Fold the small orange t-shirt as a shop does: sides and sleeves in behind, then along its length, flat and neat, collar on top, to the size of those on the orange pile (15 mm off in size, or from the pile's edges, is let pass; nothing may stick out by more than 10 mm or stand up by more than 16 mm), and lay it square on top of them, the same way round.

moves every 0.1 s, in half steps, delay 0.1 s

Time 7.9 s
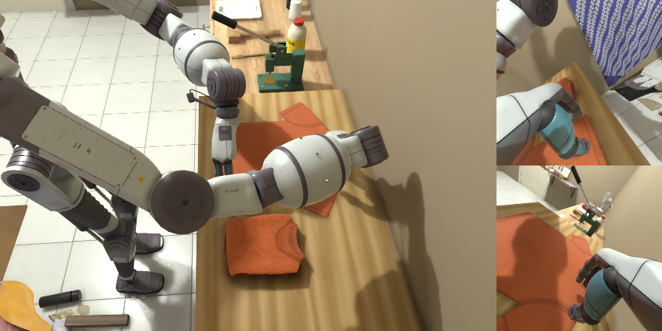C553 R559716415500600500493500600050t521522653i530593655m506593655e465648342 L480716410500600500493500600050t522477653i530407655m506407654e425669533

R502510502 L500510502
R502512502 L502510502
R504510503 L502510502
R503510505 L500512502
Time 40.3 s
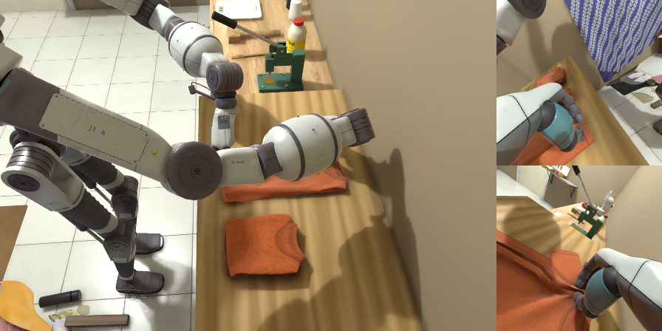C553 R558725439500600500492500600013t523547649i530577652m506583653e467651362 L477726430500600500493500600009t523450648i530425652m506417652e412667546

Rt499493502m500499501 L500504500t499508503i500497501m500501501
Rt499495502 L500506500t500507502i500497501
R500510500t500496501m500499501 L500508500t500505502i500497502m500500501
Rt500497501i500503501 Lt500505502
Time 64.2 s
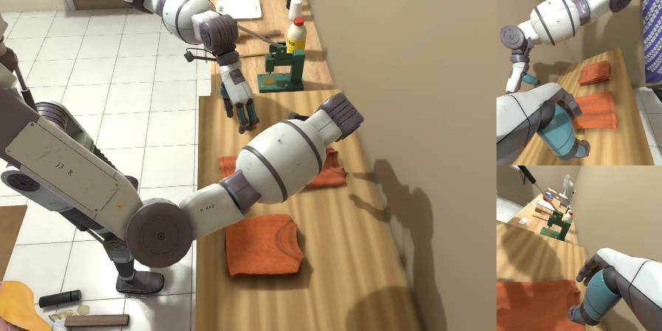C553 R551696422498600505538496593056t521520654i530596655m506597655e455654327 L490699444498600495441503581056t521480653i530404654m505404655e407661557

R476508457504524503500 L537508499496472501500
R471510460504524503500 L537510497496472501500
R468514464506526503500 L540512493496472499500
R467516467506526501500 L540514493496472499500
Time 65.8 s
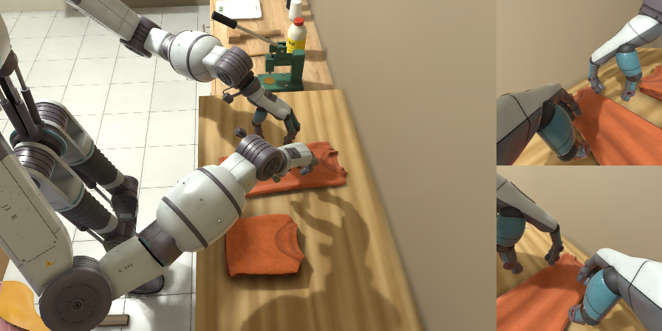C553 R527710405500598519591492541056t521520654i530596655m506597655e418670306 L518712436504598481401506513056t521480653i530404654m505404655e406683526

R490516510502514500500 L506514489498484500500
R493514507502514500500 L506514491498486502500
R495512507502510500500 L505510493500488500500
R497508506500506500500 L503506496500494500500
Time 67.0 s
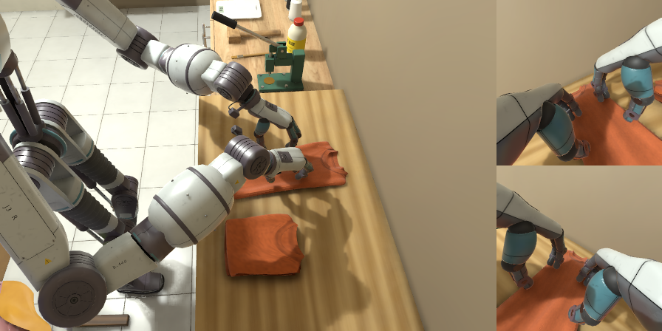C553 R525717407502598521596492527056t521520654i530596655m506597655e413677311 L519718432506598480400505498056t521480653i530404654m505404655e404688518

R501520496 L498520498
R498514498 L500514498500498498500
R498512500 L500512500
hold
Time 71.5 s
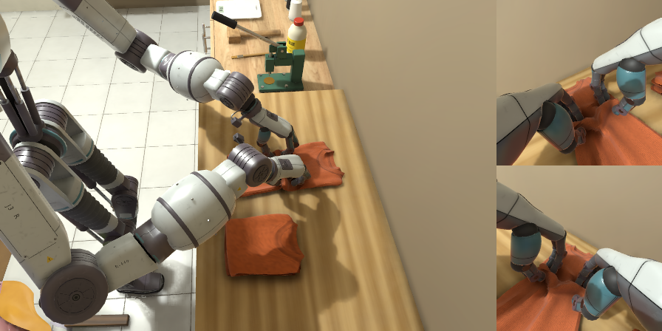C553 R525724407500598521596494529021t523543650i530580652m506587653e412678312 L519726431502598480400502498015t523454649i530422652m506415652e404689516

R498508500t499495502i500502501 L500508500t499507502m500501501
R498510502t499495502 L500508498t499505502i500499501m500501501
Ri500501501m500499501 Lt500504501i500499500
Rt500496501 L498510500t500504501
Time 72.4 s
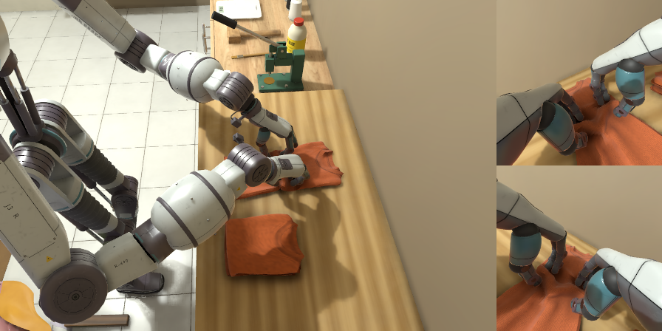C553 R525724408500598521596494528030t522535652i530585655m506585654e412678313 L519726431503598480400502498029t522466652i530416654m506417653e404689515

R500510500t499491501m500505501 Lt499507501i500498500m500493502
Rt499492501 L502508500t500506501m499493502
R500510498t499492501m500504501 Lt500505501m499493502
Rt500499501m500501501 Lt500498500i500502500m500498501
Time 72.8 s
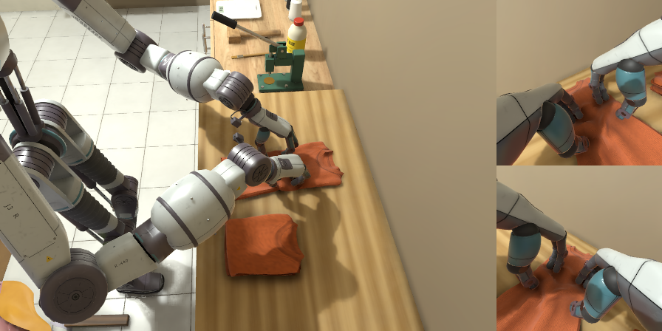C553 R525724408500598521596494528040t522529653i530589655m506589654e412678313 L519725431502598480400502498041t521473653i530411655m506413653e404689515

Rt500506499i500496499m500499500 L500508500t500491499i500505499m500501501
R500508500t500513497i500492498m500496499 Lt501485497i500509498m500504500
Rt501518496i500489498m500494499 L502508500t501483496i500510498m500505499
R500508500t502522494i500487497m500492498 Lt501482495i500511497m500507498
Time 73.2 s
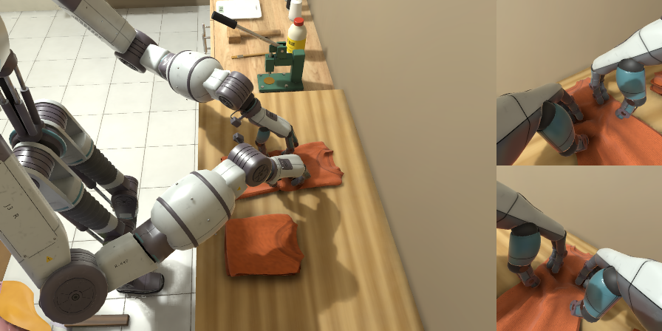C553 R525724407499598521596494529033t522533652i530585654m506588654e412678312 L518725431502598480400502498031t522466652i530417654m506413654e404689515

Rt502518495i499488497m500493499 Lt501488497m500505499
R498508500t500508498i500494499m500495500 Lt500497500i500503500m500503501
Rt499499502i500499501m500498501 L500506500t499503502i500499502
R498508500t499496502i500501501 L500508500t499506502i500498501
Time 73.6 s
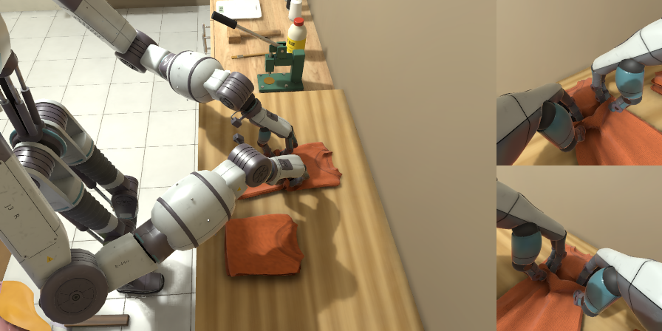C553 R525725408500598521596494529006t524551648i530574652m506580652e412678312 L519726431502598480400502498009t523451649i530426652m506419652e404689516

R498510502t499494502i500501501m500499501 Lt499505502i500498501
Rt499494502i500502501 L498510498t499505502i500498501m500500502
R498512500t499494502i500502501 Lt500505502i500498501
R498512500t499495502i500502501m500501502 Lt500504501
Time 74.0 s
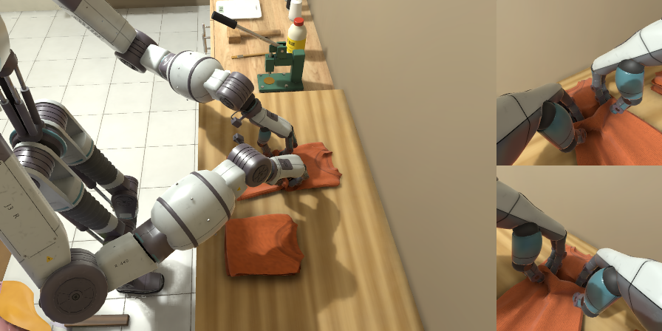C553 R525725408500598521596494529011t523546651i530576653m506579653e412678313 L519726431503598480400502498015t522457651i530423654m506420653e404689515

Rt499493502i500503501m500502502 L498510500t500505501i500498500m500498501
Rt499491502i500505501m500503502 Lt499506501i500496501m500497501
R498512500t499491501 Lt499506501
R498510500t499491501m499504501 Lt499506501
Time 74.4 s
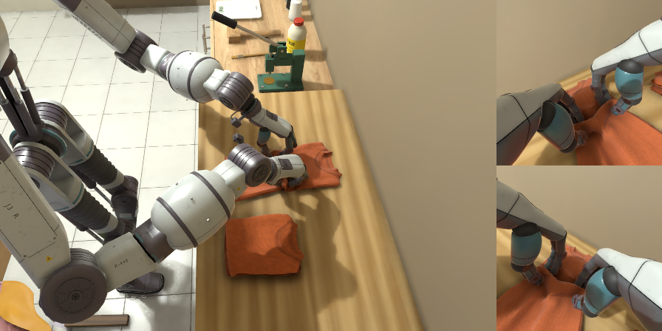C553 R525724408500598521596494528017t522542652i530579654m506579653e412678313 L519726431503598480400502498021t522461652i530420654m506420653e404689515

Rt499491501m499504502 L500508500t500506501m499497502
Rt500498501i500499500m500502501 Lt500501501i500502500m500500502
Rt500504500i500496499m500500501 Lt500496499i500503499m500499501
Rt501511498i500493498m500498500 L500508500t500490498i500506498m500501500
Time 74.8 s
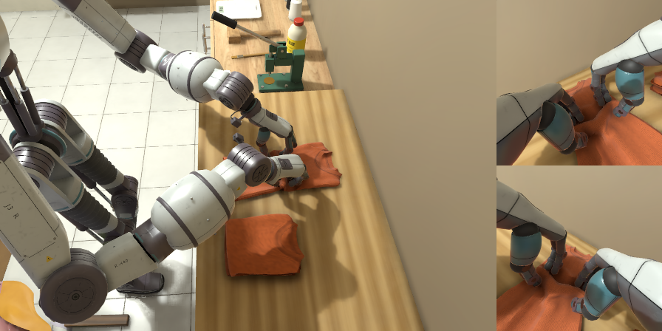C553 R525724408500598521596494528024t522536652i530581655m506580653e412678313 L519725431502598480400502498025t522465653i530419655m506420654e404689515

R500508500t501514496i500491497m500497499 Lt501488497i500507498m500502499
Rt501518494i500489496m500494498 Lt501485496i500509498m500504499
Rt501514495i500491497m500495499 Lt502482494i500512497m500506499
R498508500t501515494i500490497m500495499 Lt502481493i499512496m500506499
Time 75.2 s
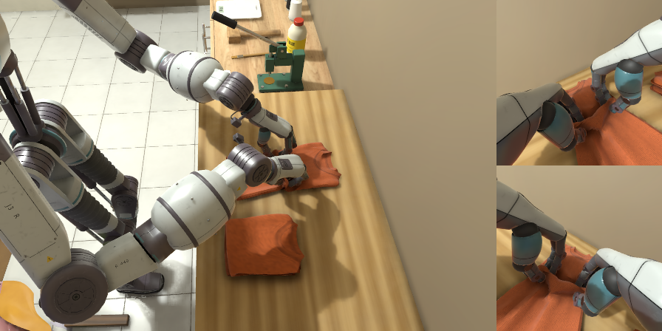C553 R525725408500598521596494529005t523549650i530572652m506577652e412678313 L519726431502598480400502498008t523453650i530427653m506422652e403689515

R498508500t502516493i499488496m500495499 L500506500t502482493i499513495m500506499
R498510500t502517493m500495499 L500508500
Rt502516494 Lt501485494i500512496
Rt501515495i500488497 Lt501488496i500510497m500503500
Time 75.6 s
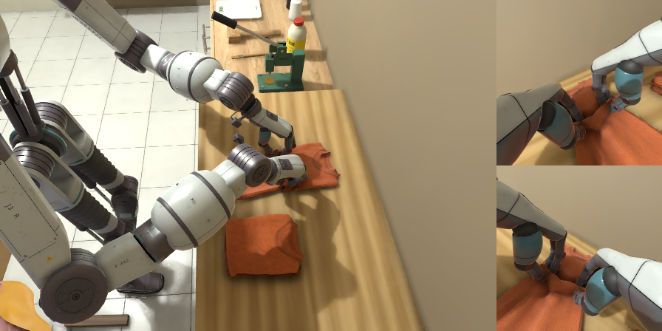C553 R525725408500598521596494529002t523551650i529573652m506573651e412678313 L519726431502598480400502498003t523450650i529428653m506426652e404689515

R498510500t501513496i500489497m500497500 L500510500t501491497i500509497m500502500
R498512500t501511496i500490497 Lt500493498i500507498m500501500
Rt501508498i500492498m500498501 Lt500496499i500505499m500500501
Rt501511496i500490497m500497500 Lt501489496i500509497m500502500
Rt501513496i500489497m500496500 Lt501485495i500512496m500504500
R498512500t502520492i500485494m501494498 Lt502480492i499515494m500506498
Rt502521491i500484493m501494498 Lt502479491i499516494
R498510500t502522491i500483493m500493498 Lt502478491i499517494m500506498
L500508500
R498510500
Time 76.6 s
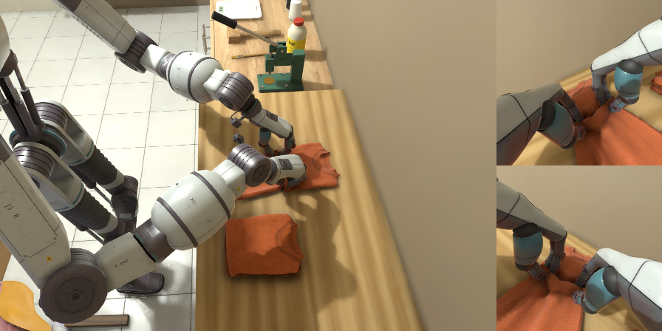C553 R525725408500598521596494529001t523550651i531572654m506571652e412678313 L519726431502598480400502498002t522450651i529428654m506427652e404689515

Lt502477491i500518493m501507499
hold
Lm500507498
L498508500t503476490i500519493
hold
Li500520492m501507497
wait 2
R498506498 L500506502
R498502498 L500502502
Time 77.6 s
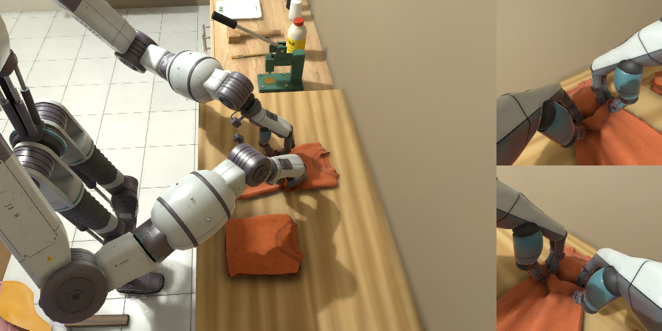C553 R525724408500598521596494529001t523551651i531572654m506571652e412678313 L519725431502598480400502498002t522450651i529428654m506428653e404689515

R500498498 L502498502
R501494496t502522491m501493498 L502492502
R503488496 L502486502
R502484498t502523490i498482493 L502484502
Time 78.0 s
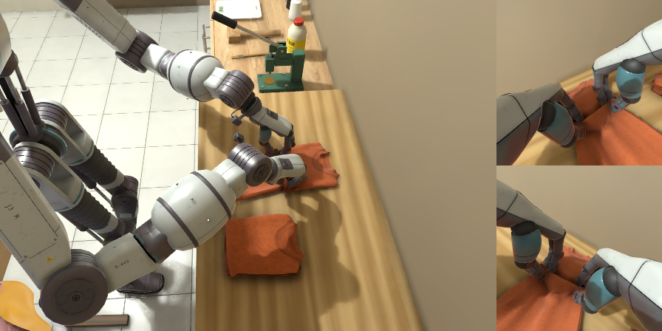C553 R525723407500598521596494529000t523551651i531572654m506571653e412678312 L519724431502598480400501498001t522450651i529428654m506428653e404689516

R502482498m500493497 L504482503m500507497
R504482499500502502500 L504482503
R506480499i500481493 L504480503500500502500
R506478499 L504480503
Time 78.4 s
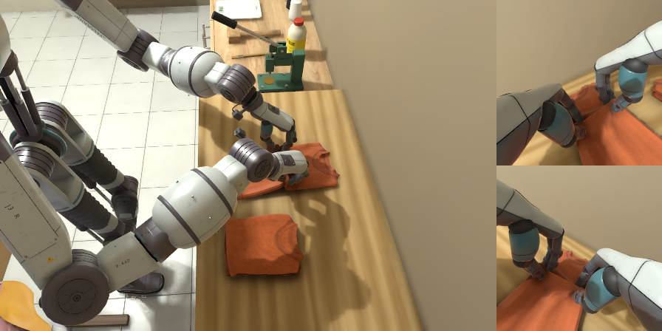C553 R526718407499598521596495528000t522550651i529572654m506570653e414677312 L520719432502598480400502497001t522450651i529428654m506429653e405688516

R506478499t503524490m501493497 L506478503
R506478499 L507476503
R508476500 L507476503
R508476500 L508476501
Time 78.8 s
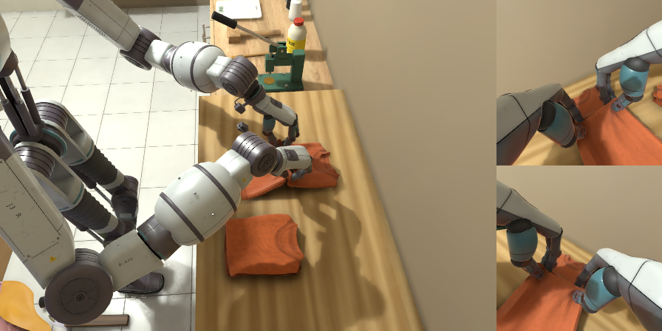C553 R528713407499598521596495528000t523550651i530571654m506570653e416676312 L521714432502598480400501497001t522450651i529428654m506429653e408687516

R508478501500500502500m500492497 L508478501
R508482501 L507480503
R508484501 L506482503500500502500
R506486499t502525489i499481492 L506486501
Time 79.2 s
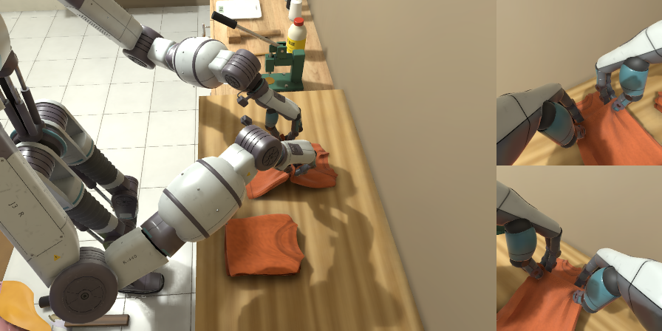C553 R530708407499598521596495528000t523550652i530571654m506570653e419674312 L523709433501598479400501498001t522450651i529428654m506429653e410686516

hold
L500500500
R498502500
hold
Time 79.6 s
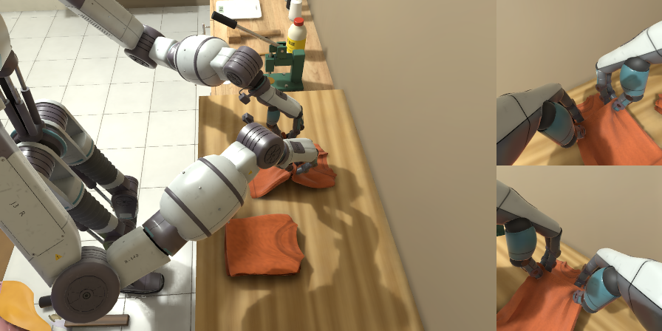C553 R530706407498598521596496528000t523550652i531571654m506570653e420673312 L524707433501598479400500498001t522450651i529428654m506429653e412685516

hold
hold
R504498501 L502498500
R508492501 L506490501
R510486502 L510484502
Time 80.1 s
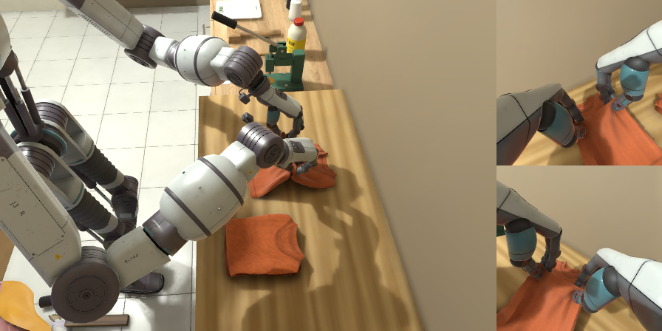C553 R530706407499598521596496528000t523550652i531571654m506570653e421673312 L524707433501598479400500498001t522450652i529428654m506429653e412685516

R510482502 L512484502
R512480502 L512482502e516490503
R512478500 L512478502e518488503
R514476501 L513476505e518490501
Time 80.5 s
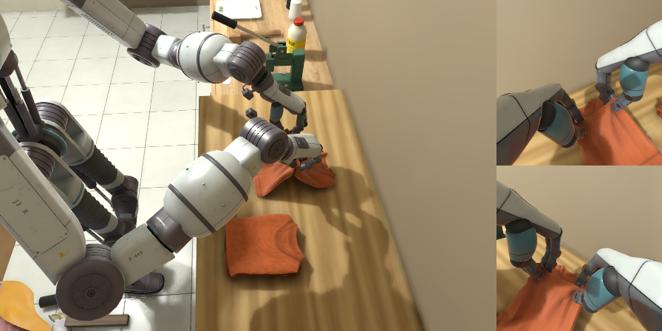C553 R533702408499598521596495528000t523550652i531571654m506570653e423672313 L526703433501598479400500498001t522450652i529428654m506429653e415683516

R514474503 L514474503e516492499
R514472503 L514470503e518490499
R514468501 L514468503
R512470500 L511470504
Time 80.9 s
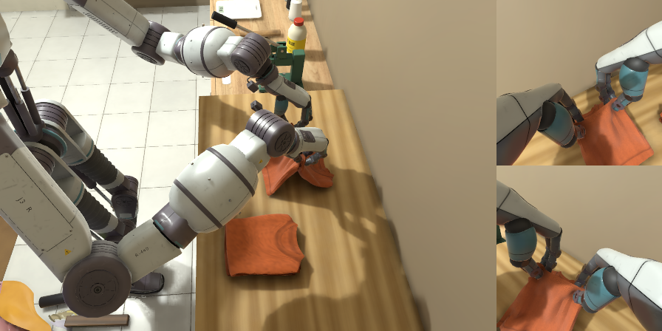C553 R536696408499598521596495528000t523550652i531571654m506570653e427670314 L529697434501598479400500498001t522450652i529428654m506429653e419681516

R512468502 L514468503
R514466503500500498500 L514466503500500498500
R512468502 L510468502
R510468502 L510468502
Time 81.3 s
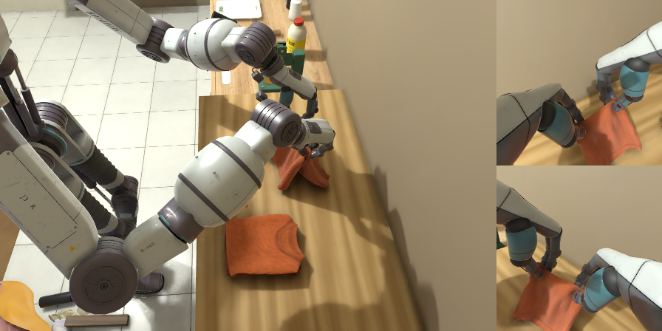C553 R539689408499598521596495528000t523550652i531571654m506570653e431668315 L532690434501598479400501497001t522450651i529428654m506429653e423679515

R510466500 L510466502
R508468500 L508470501
R508470501 L508470501
R508470501 L506468501
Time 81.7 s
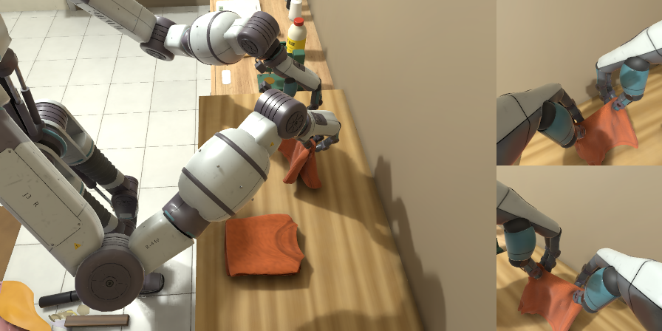C553 R541682409499598521596495528000t523550652i531571654m506570653e434666315 L534683434502598479400501497001t522450651i529428654m506429653e427677515

R506474501 L504472501
R504474501 L504476501
R504476499 L504476501
R504480499 L504480501
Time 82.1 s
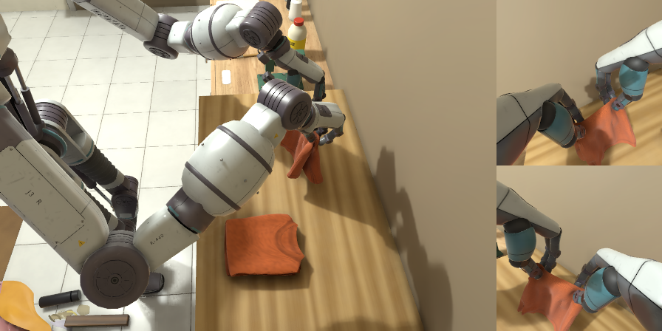C553 R542676409499598521596495528000t523550652i531571654m506570653e437664316 L535677435502598479400501497001t522450651i529428654m506429653e430675514

R502486500 L502484500
R500492500
R500496500
hold
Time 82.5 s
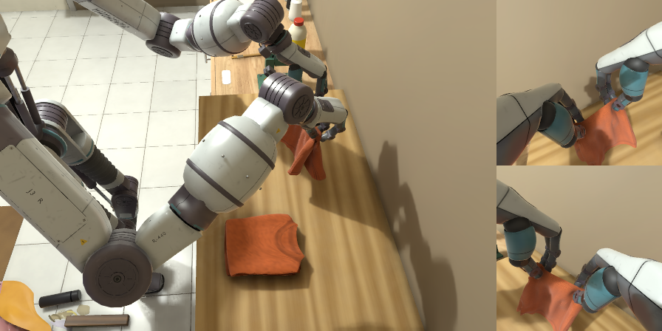C553 R542673409499598521596495528000t523550652i531571654m506570653e438663316 L536674435502598479400501497001t522450651i529428654m506429653e432673514

hold
hold
hold
hold
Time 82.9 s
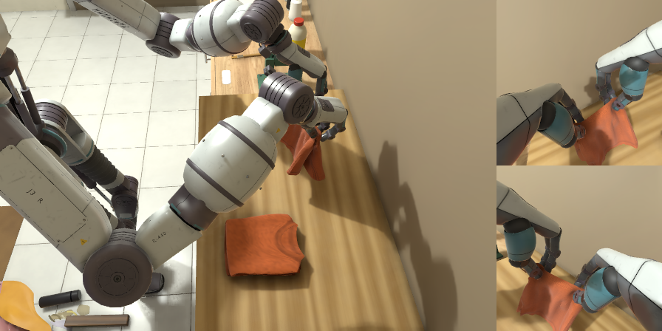C553 R542673409499598521596495528000t523550652i531571654m506570653e439663316 L536674435502598479400501498001t522450651i529428654m506429653e432673514

hold
hold
hold
hold
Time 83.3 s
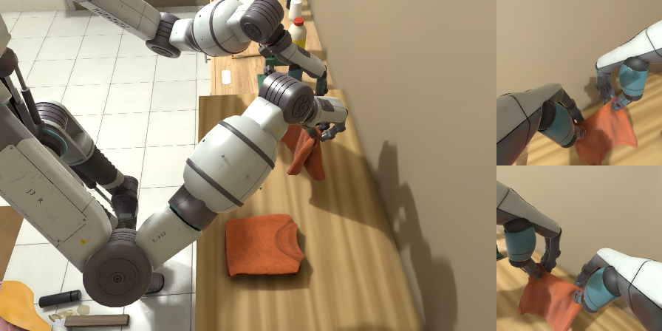C553 R542673409499598521596495528000t523550652i531571654m506570653e439663316 L536674435502598479400501498001t522450651i529428654m506429653e432673514

hold
hold
hold
R503500494 L503498494
R507498487 L507498487
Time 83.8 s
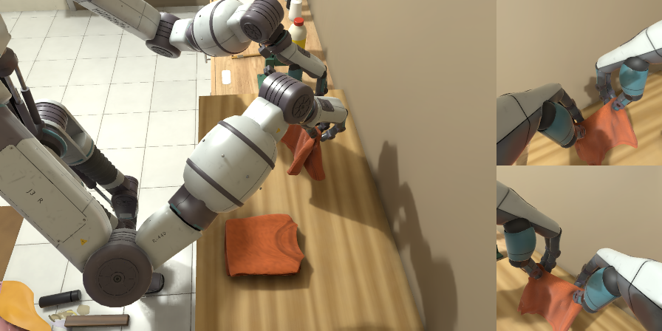C553 R542673409499598521596495528000t523550652i531571654m506570653e439663316 L536674435502598479400501498001t522450651i529428654m506429653e432673514

R509498483 L509498483
R510498481 L510498481
R510498481 L510498481
R508498479 L510498481
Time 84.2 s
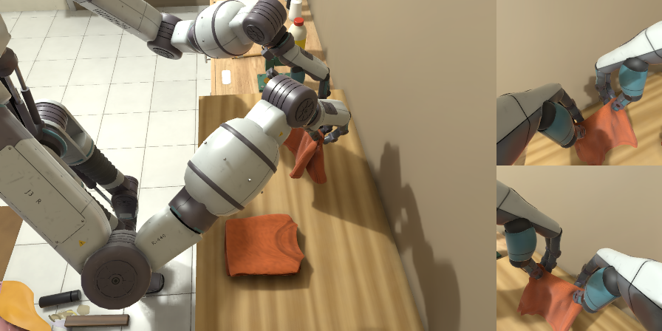C553 R544673406499598521596495528000t523550652i531571654m506570653e438662315 L537673431501598480400501498001t522450651i529428654m506429653e434673511

R508498479 L510498479
R508498479500502500500e499490486 L510498479500502500500e514492490
R510498478 L512500478
R511500476 L513498476
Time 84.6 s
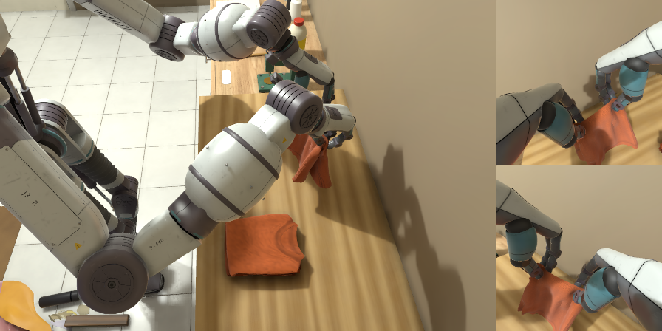C553 R546672401499598521596495527000t523550652i531571654m506570653e438661312 L540673427501598480400501498001t522450652i529428654m506429653e436672508

R509500473500502500500 L511498474500502498500
R509498471 L511498476
R509498473500502500500 L511500474500502500500
R509500473 L511500472e521482496
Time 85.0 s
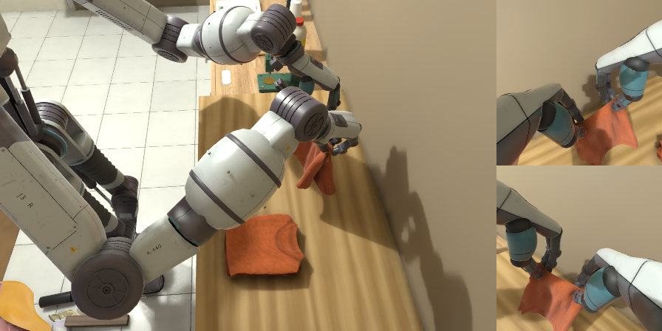C553 R548672396500598521596495526000t523550652i531571654m506570653e437659309 L542673422502598480400501499001t522450652i529428654m506429653e439671504

R509500471500502500500 L511500472500502500500e527472509
R510500469 L511498474e522478502
R510500469500502500500 L510500469500502500500e517488485
R508500467 L510502467
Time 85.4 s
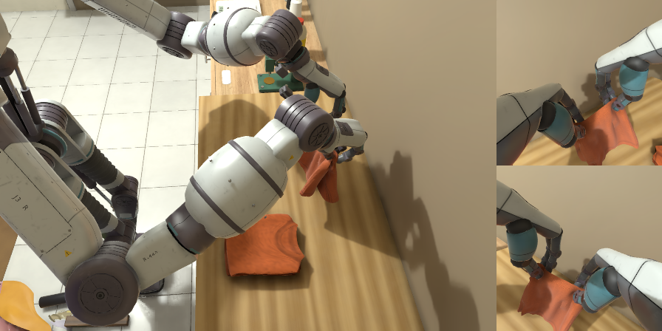C553 R550672390500598521597495525000t523550652i531571654m506570653e436658307 L545673415501598480400501501001t522450652i529428654m506429653e444666503

R509500465500502500500 L512498468500502500500
R509500465 L512498468
R508500467500502500500 L510500467
R508500467 L508502467500502500500
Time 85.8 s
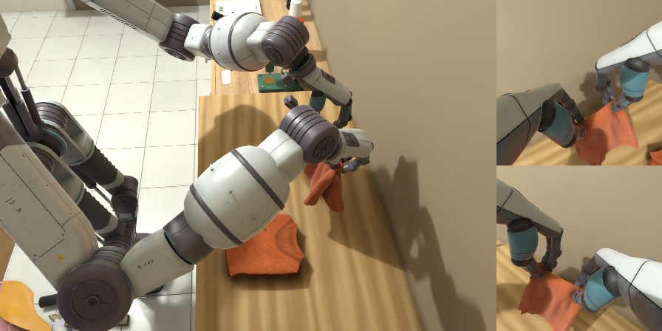C553 R552672382500598521597495524000t523550652i531571654m506570653e435656304 L547672408500598480400501502001t522450652i529428654m506429653e447665497

R509500465500502500500 L509500465
R509500463 L511500465500502498500
R507502465500502500500 L509502463
R507502465 L509500465
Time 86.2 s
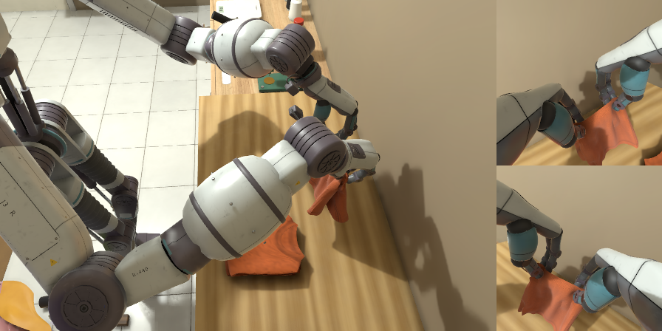C553 R554672375500598521597495523000t523550652i531571654m506570653e433655301 L549673401500598480400501503001t522450652i529428654m506429653e450663491

R507502465498502500500 L507500465500502500500
R505500462 L505500464
R503502462500502500500 L505504464
R503504460 L503504460
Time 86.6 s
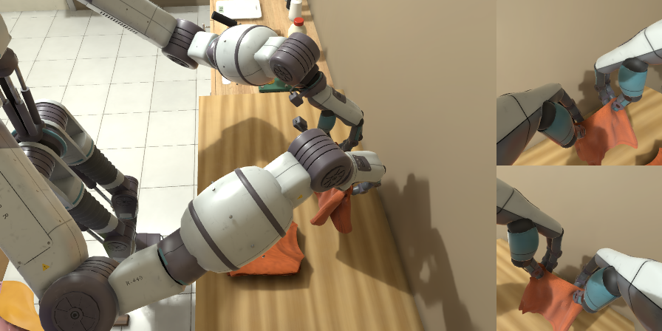C553 R555672367501598521598495521000t523550652i531571654m506570653e432653298 L551673393500598480400501505001t522450652i529428654m506429653e452662485

R506504458 L504504458e509492473
R506504458 L505504460e509490475
R503506462 L507506463
R503506464 L505508464
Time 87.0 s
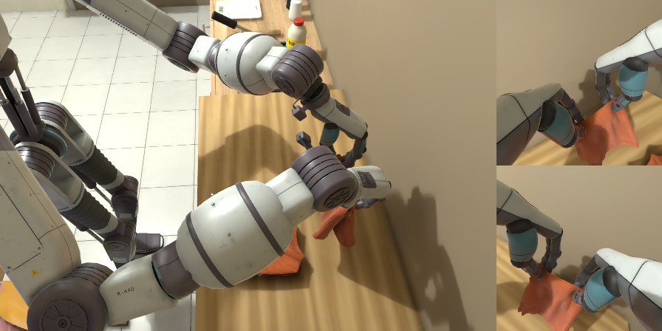C553 R556673358501598521598495521000t523550652i531571654m506570653e429652294 L552674384500598480400501505001t522450652i529428654m506429653e453660478

R504510466 L500510465
R502512468 L500512469e510488492
R499514473 L499514471e515480505
R495518475 L496518477e508488501
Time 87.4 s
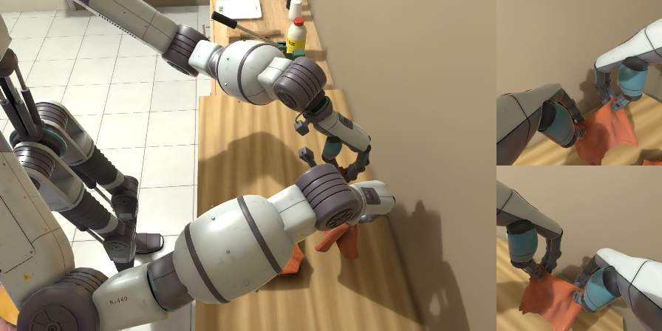C553 R557675351501598521598495521000t523550652i531571654m506570653e427651292 L552677376500598480400501505001t522450652i529428654m506429653e455658473

R490526480 L490526480e496504497
R483530481 L483530481e497504506
R480528486 L480526486e503498519
R479520492 L479520494e498500520
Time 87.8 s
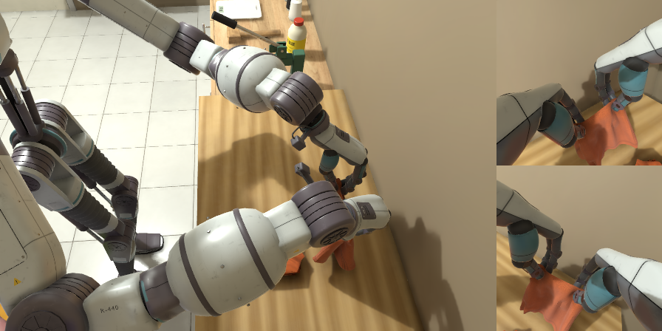C553 R555680347501598521598495521000t523550652i531571654m506570653e423651289 L551681372500598480400501504001t522450652i529428654m506429653e456657474

R474522499 L476522500
R471518501 L471520501
R472516499 L472516499
R472514497 L472514497
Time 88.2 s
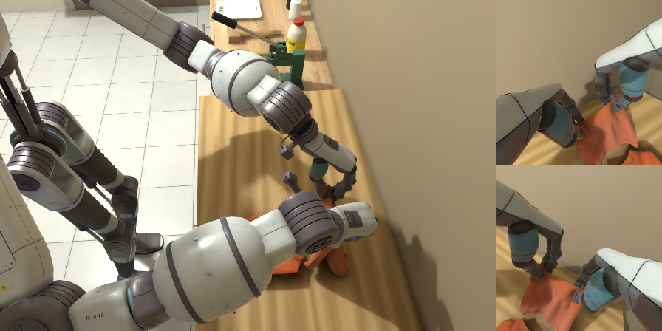C553 R549685345501598521598494521000t523550652i531571654m506570653e417652287 L545687371500598480400501504001t522450652i529428654m506429653e454659477

R470512496 L472512497
R470510496 L470510498
R472508499 L472508499
R472508499 L472508499
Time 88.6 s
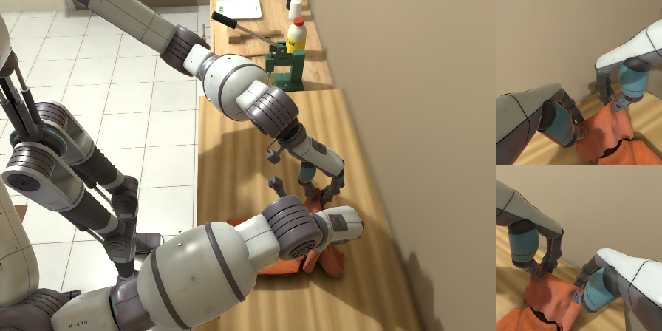C553 R543688344501598521598494520000t523550652i531571654m506570653e411652284 L539689370500598480400501504001t522450652i529428654m506429653e451663478

R474508497 L474510497
R476510498 L474510497
R478508500 L476508498e492508509
R478508498 L478508498e494506511
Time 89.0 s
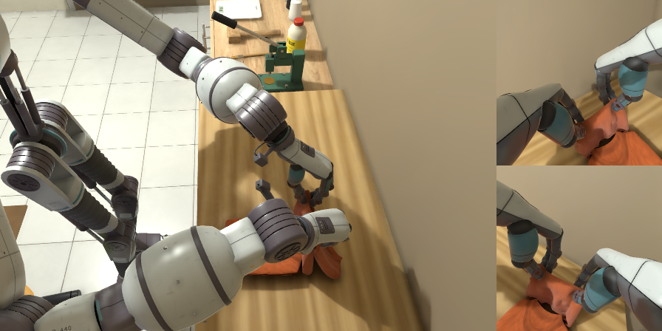C553 R537690344501598521598494520000t523550652i531571654m506570653e406652281 L533691370500598480400501504001t522450652i529428654m506429653e448666479

R478508498 L480508498
R478510498 L480510498
R480510498 L480510498
R482508499 L482508499
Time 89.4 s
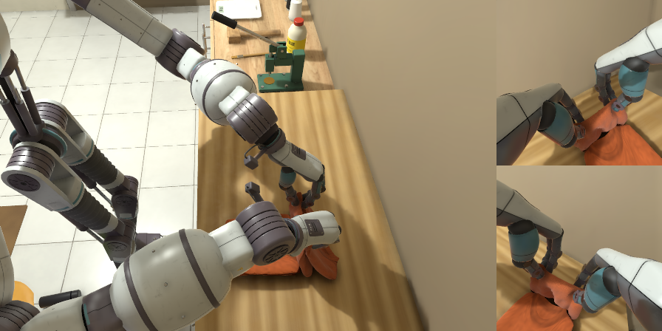C553 R532692344501598521598494520000t523550652i531571654m506570653e402651279 L528693369500598480400501504001t522450652i529428654m506429653e447667480

R484508499 L486508499
R488506500 L488508500
R492504499 L492506500
hold
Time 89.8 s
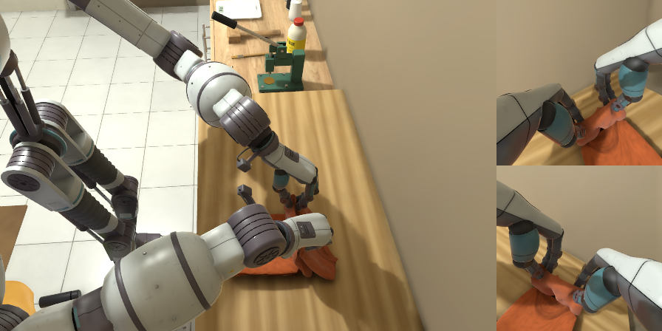C553 R529693343501598521598494520000t523550652i531571654m506570653e399651277 L525694369500598480400501505001t522450652i529428654m506429653e445669481

hold
hold
R494504499 L494502501498502500500
R488508500 L486502499498502502500
